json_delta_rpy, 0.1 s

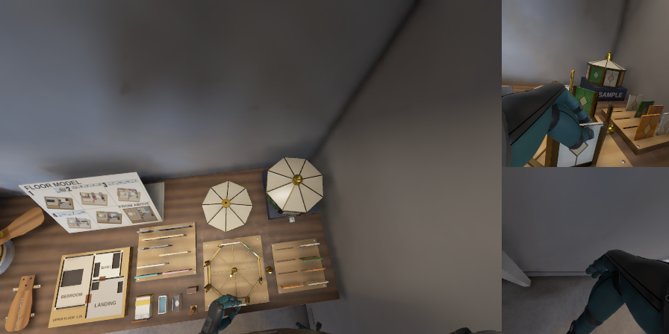R -157 -222 627, 22 30 -93, -50 -78 -38, 96, tips 15 -12 123, 21 106 124, 4 106 125, -13 107 122. L 27 64 868, 15 -74 -66, -97 2 -24, 0, tips 16 -39 123, 22 -53 126, 3 -50 124, -12 -49 121. Base. Head -7 69. Camera 216 -7 1740, 36 -4 -93, -12 -99 0

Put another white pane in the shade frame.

{"left": {"position": {"x": 0.2, "y": 0.6, "z": -0.5}, "rotation": {"roll": -0.2, "pitch": -0.1, "yaw": 0.1}, "thumb": {"thumb_x": 0.0, "thumb_y": 15.1, "thumb_z": 8.0}, "index": {"index_x": 1.2, "index_y": -12.9, "index_z": 7.0}, "middle": {"middle_x": -1.0, "middle_y": -4.9, "middle_z": 3.0}}}
